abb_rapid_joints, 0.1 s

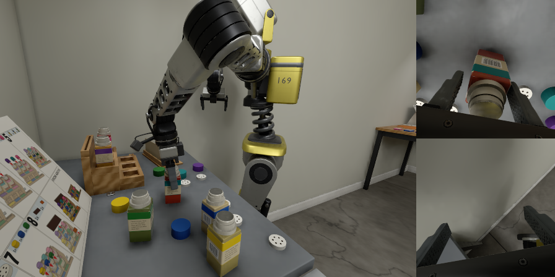R joints 142 -7 -132 135 -60 67 0, 254 -164 252, 12 -64 -76, -98 -19 0, 110. L joints 87 90 -125 126 74 -63 71, 233 352 71, -13 -7 -99, 53 -85 -1, 66. Torso joints 487. Base. Camera -21 835 344, 28 -93 -25, -95 -30 4
T_ROB_R: MoveAbsJ [142.3,-7.4,-131.8,134.6,-59.9,66.9,0.2], vmax, fine, tool0;
T_ROB_R: g_MoveTo 110.0;
T_ROB_L: MoveAbsJ [87.1,89.7,-125.1,125.9,74.2,-62.9,70.8], vmax, fine, tool0;
T_ROB_L: g_MoveTo 65.6;
Set_torso [487.2];
Set_base [0.0,0.0,0.0];

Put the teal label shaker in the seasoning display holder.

T_ROB_L: MoveAbsJ [87.2,89.9,-125.0,125.9,74.3,-63.1,70.7], vmax, fine, tool0;
T_ROB_L: g_MoveTo 25.6;
